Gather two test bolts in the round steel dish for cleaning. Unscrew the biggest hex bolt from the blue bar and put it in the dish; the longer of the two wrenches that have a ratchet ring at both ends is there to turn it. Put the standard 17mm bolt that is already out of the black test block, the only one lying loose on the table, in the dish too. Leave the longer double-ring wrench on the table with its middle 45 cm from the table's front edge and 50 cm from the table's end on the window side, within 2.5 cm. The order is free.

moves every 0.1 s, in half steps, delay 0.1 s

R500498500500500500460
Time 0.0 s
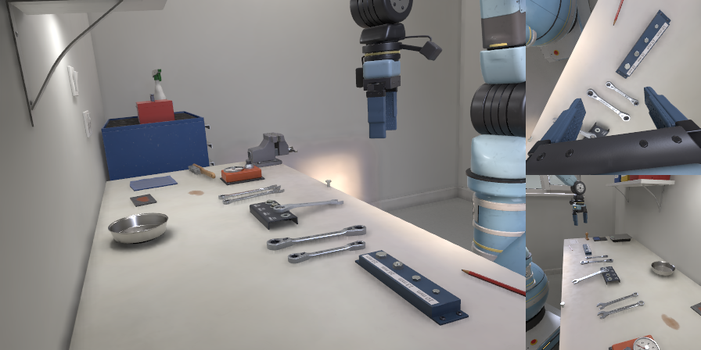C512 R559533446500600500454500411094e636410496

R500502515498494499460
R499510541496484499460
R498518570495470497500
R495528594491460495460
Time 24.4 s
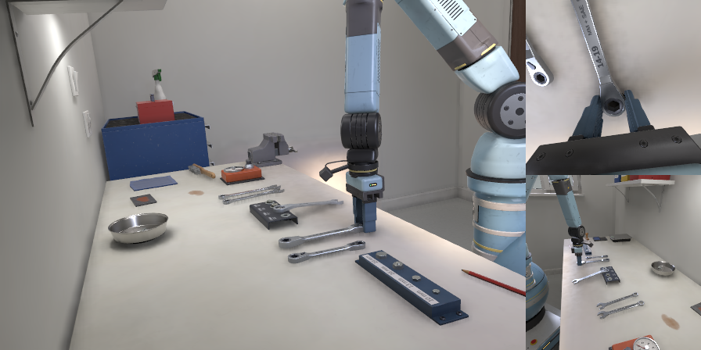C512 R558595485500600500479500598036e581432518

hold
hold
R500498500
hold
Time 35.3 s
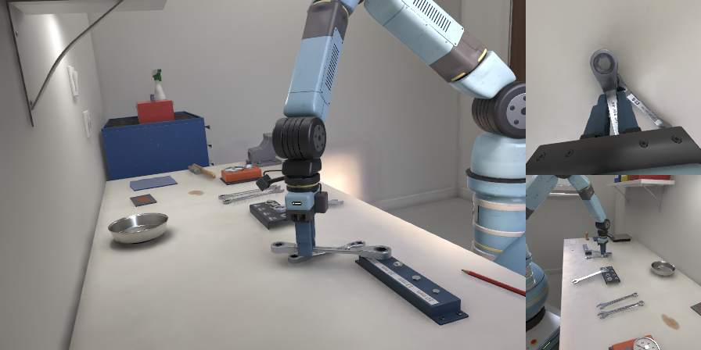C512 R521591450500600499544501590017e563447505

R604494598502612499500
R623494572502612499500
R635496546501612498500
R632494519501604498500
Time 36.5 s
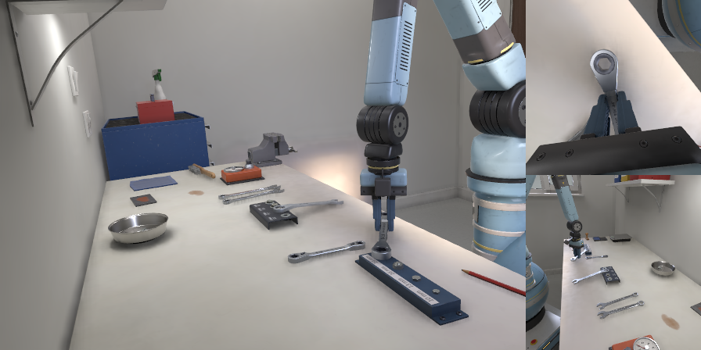C512 R562590470500600500597500476017e593426489

R372498491499398502500e430540562
R367498464499390502500e424550552
R372496437499386502500e421560541
R387496412499386502500e421566524
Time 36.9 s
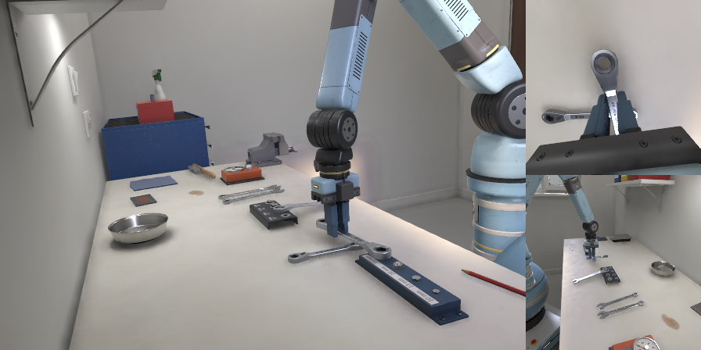C512 R535590466501600500586499550017e578434503

R408496386499384502500e424570505
R433498370499384502500e429572487
R463498360499384502500e437570473
R493496355498384501500e446564461
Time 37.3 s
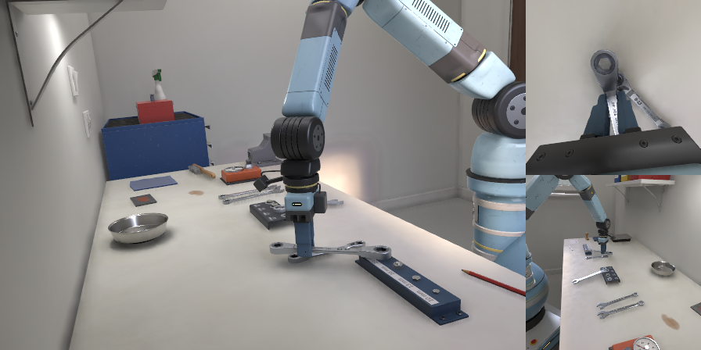C512 R518590442500600501520499598017e562448505

R524498355498382499500e457558451
R552498367500386500500
R566500393500400500500
R560496429499426502500
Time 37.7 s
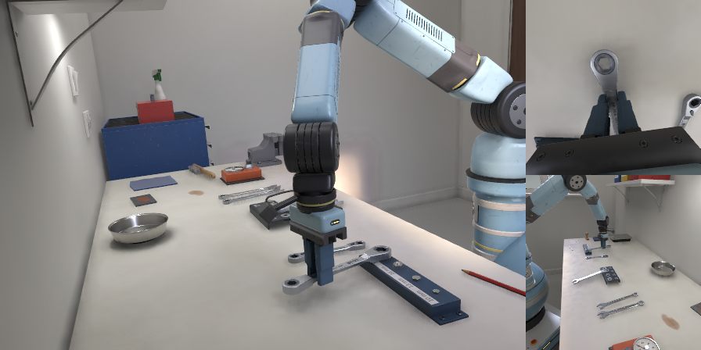C512 R523590413500600500442500581017e553461496

R516498486500482500500
R469498539500538500500
R441498588500582500500
R445496622499604502500
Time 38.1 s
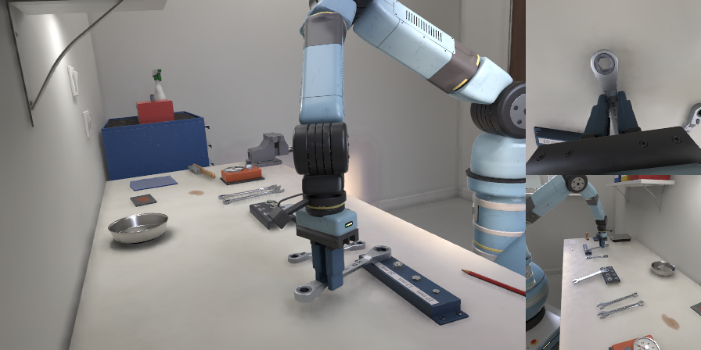C512 R523590414500600500443500582017e552462494

R467498640500612500500
R495496644502612501500
R527494640504610501500
R555496633502610501500
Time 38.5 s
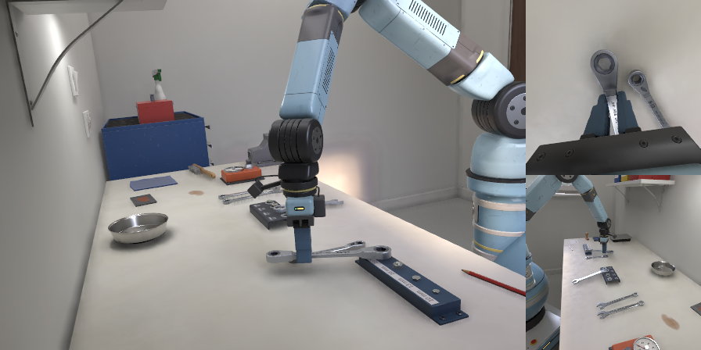C512 R518590443500600499523501597017e559452505

R582496617502612499500
R606496599502612499500
R625494573502612499500
R637496545501612498500
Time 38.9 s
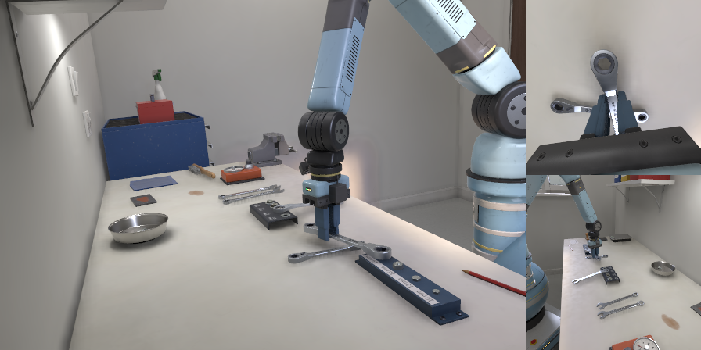C512 R536590467499600500588501547017e575437505

R630496516501602498500
R622496493501594498500
R608494475501586498500
R593494463501576498500
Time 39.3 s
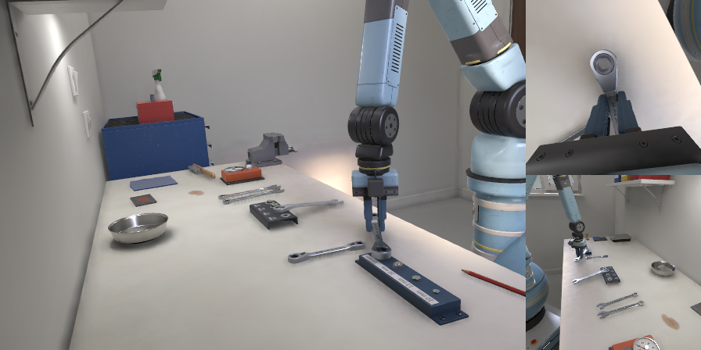C512 R563590470499600500596501473017e591427492

R563498465500554500500
R530498481498526499500
hold
hold
